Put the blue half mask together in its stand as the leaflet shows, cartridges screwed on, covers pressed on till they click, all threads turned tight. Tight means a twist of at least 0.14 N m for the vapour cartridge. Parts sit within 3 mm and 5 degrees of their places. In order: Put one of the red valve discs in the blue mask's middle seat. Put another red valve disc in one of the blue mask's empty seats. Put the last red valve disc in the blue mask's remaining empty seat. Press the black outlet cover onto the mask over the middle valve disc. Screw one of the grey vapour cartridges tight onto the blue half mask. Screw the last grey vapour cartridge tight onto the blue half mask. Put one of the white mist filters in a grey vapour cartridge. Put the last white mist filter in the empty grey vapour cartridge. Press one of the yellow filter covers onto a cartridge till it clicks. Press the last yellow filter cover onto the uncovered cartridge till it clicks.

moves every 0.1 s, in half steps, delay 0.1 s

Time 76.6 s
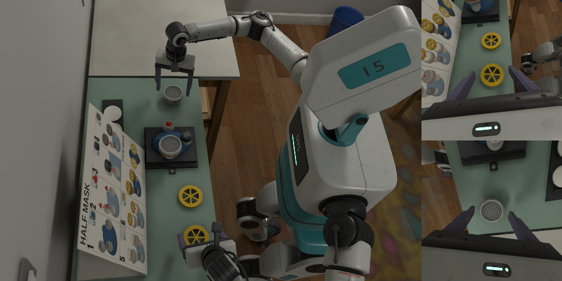C555 R498770490500600500401500515100e568706518 L524771354485578561597500524098e587722259

R500530500
R500524500
R500514500
R500506500501500502469
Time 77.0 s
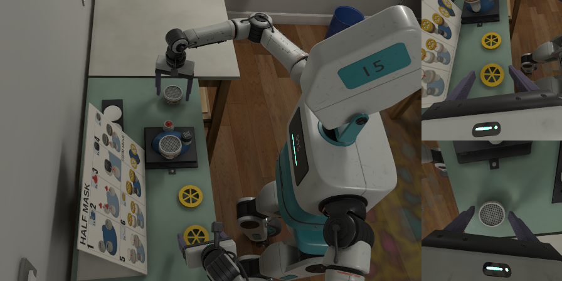C555 R499776490500600500401500515100e568709518 L524771354485578561597500524098e587722259

R500502500
hold
hold
hold
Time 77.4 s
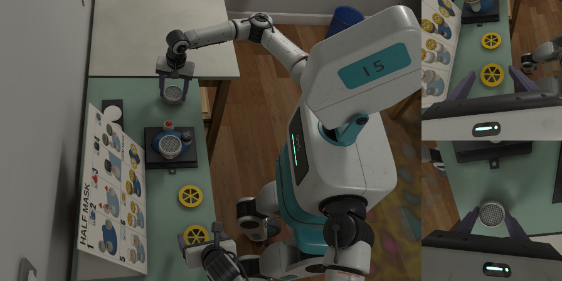C555 R499776490499600500401499515073e569709518 L524771354485578561597500524098e587722259

hold
R500498500500500500490
R500488500500500500490
R501476497500496500490
R498464489500472500500
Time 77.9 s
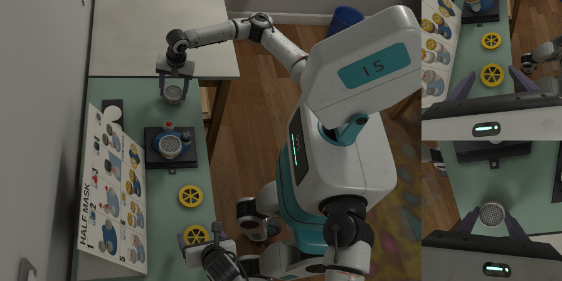C555 R499775490499600500401499515073e569709518 L524771354485578561597500524098e587722259

R498454480500444500500
R500450468500426500500
R498450457500416500500
R498456450502412499500
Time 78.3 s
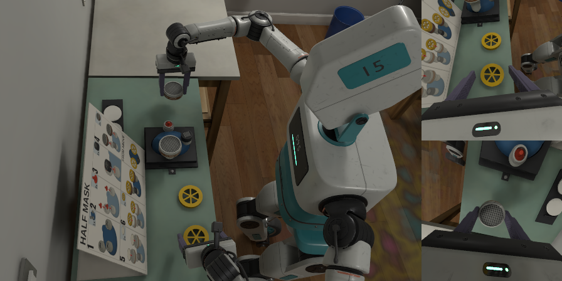C555 R498765485499600500404499470073e567706518 L524771354485578561597500524098e587722259

R497462444502412499500
R497468439500412500500e471482478 Le498500501
R498470438500412500500
R497476437500412500500
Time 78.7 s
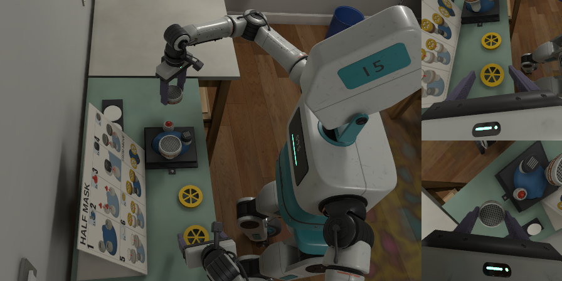C555 R498757472499600500444500417073e561703513 L524771354485578561597500524098e587722259

R496480435499412498500
R496484435500412500500
R496488435500414500500
R498494441500422500500
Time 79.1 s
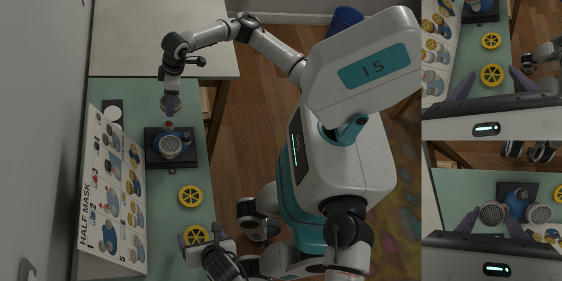C555 R497753458500600500508500400073e554701507 L524771354485578561597500524098e587722259

R498502450500432500500
R499508466498452501500
R499510482498472501500
R499506494500486500500
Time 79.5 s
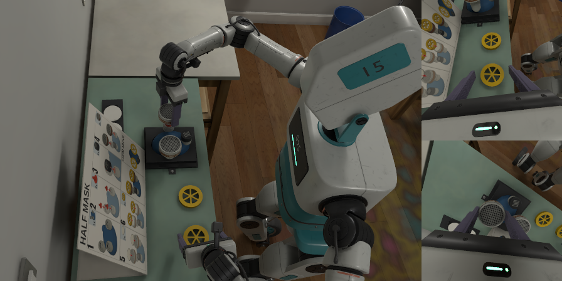C555 R497753448500600500550500414073e549701501 L524771354485578561597500524098e587722259

hold
hold
hold
R502510503
R502522503
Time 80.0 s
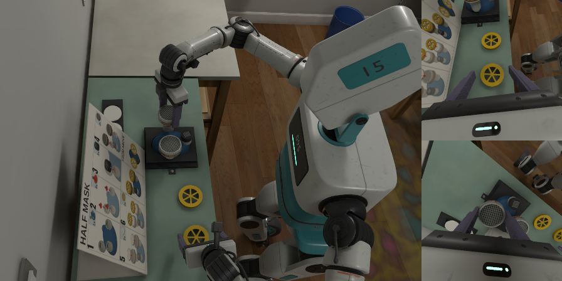C555 R497754448500600500554500416073e548702500 L524771354485578561597500524098e587722259

R501526502
R501522502
R501516502
R500510500500504500500
